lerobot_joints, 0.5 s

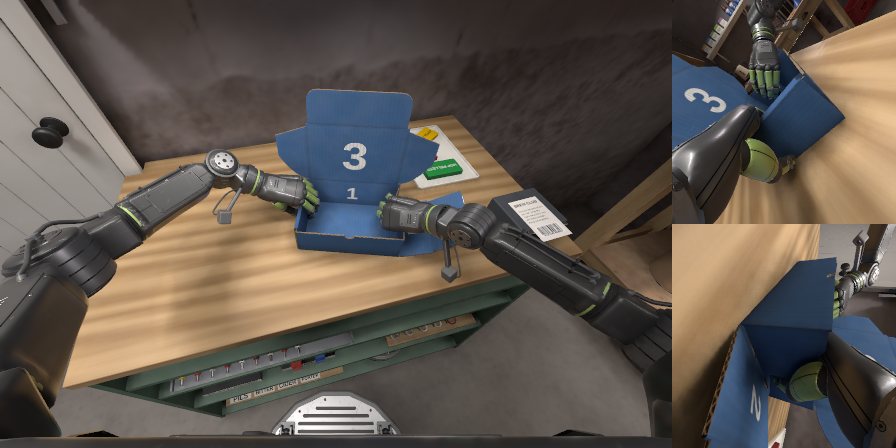R joints 37 47 -55 104 51 -31 -57, 544 -140 29, 76 -2 -65, 3 100 0, 0, tips 18 43 123, 18 55 126, 5 53 126, -12 50 121, -29 49 109. L joints 61 32 -71 65 121 -57 -92, 554 77 22, 18 -33 -93, 14 94 -31, 9, tips 15 -36 123, 21 -60 123, 4 -61 123, -13 -61 120, -27 -64 108. Torso joints 458. Base. Head 0 52. Camera 99 -1 561, 62 0 -79, 0 -100 0
{"right_j1.pos": 36.6, "right_j2.pos": 46.9, "right_j3.pos": -54.9, "right_j4.pos": 104.1, "right_j5.pos": 51.1, "right_j6.pos": -31.3, "right_j7.pos": -57.4, "right_grip.pos": 0, "right_thumb_x.pos": 18.2, "right_thumb_y.pos": 43.3, "right_thumb_z.pos": 122.8, "right_index_x.pos": 18.1, "right_index_y.pos": 55.0, "right_index_z.pos": 125.6, "right_middle_x.pos": 4.7, "right_middle_y.pos": 53.1, "right_middle_z.pos": 125.6, "right_ring_x.pos": -11.8, "right_ring_y.pos": 50.0, "right_ring_z.pos": 120.8, "right_little_x.pos": -28.7, "right_little_y.pos": 49.3, "right_little_z.pos": 108.9, "left_j1.pos": 60.5, "left_j2.pos": 31.6, "left_j3.pos": -70.8, "left_j4.pos": 64.5, "left_j5.pos": 121.4, "left_j6.pos": -57.0, "left_j7.pos": -91.9, "left_grip.pos": 9, "left_thumb_x.pos": 15.4, "left_thumb_y.pos": -36.1, "left_thumb_z.pos": 123.5, "left_index_x.pos": 20.9, "left_index_y.pos": -59.9, "left_index_z.pos": 123.1, "left_middle_x.pos": 3.8, "left_middle_y.pos": -60.5, "left_middle_z.pos": 123.1, "left_ring_x.pos": -12.6, "left_ring_y.pos": -61.3, "left_ring_z.pos": 120.4, "left_little_x.pos": -27.3, "left_little_y.pos": -64.3, "left_little_z.pos": 108.4, "t1.pos": 458.5, "forward.pos": 0.0, "left.pos": 0.0, "turn_left.pos": 0.0, "pan.pos": -0.1, "tilt.pos": 51.7}

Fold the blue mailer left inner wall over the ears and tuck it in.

{"right_j1.pos": 36.0, "right_j2.pos": 47.0, "right_j3.pos": -55.1, "right_j4.pos": 103.3, "right_j5.pos": 51.3, "right_j6.pos": -29.7, "right_j7.pos": -58.2, "right_grip.pos": 0, "right_thumb_x.pos": 17.4, "right_thumb_y.pos": 67.8, "right_thumb_z.pos": 110.5, "right_index_x.pos": 19.8, "right_index_y.pos": 34.0, "right_index_z.pos": 116.2, "right_middle_x.pos": 4.4, "right_middle_y.pos": 49.4, "right_middle_z.pos": 124.2, "right_ring_x.pos": -11.1, "right_ring_y.pos": 45.0, "right_ring_z.pos": 118.5, "right_little_x.pos": -26.8, "right_little_y.pos": 47.0, "right_little_z.pos": 107.5, "left_j1.pos": 64.2, "left_j2.pos": 32.4, "left_j3.pos": -76.2, "left_j4.pos": 68.3, "left_j5.pos": 118.2, "left_j6.pos": -53.6, "left_j7.pos": -85.3, "left_grip.pos": 0, "left_thumb_x.pos": 18.4, "left_thumb_y.pos": -65.2, "left_thumb_z.pos": 109.4, "left_index_x.pos": 20.7, "left_index_y.pos": -53.9, "left_index_z.pos": 121.1, "left_middle_x.pos": 4.3, "left_middle_y.pos": -58.0, "left_middle_z.pos": 122.1, "left_ring_x.pos": -12.6, "left_ring_y.pos": -59.9, "left_ring_z.pos": 120.4, "left_little_x.pos": -27.3, "left_little_y.pos": -63.0, "left_little_z.pos": 108.3, "t1.pos": 458.5, "forward.pos": -0.1, "left.pos": 0.0, "turn_left.pos": 0.0, "pan.pos": 0.0, "tilt.pos": 51.6}
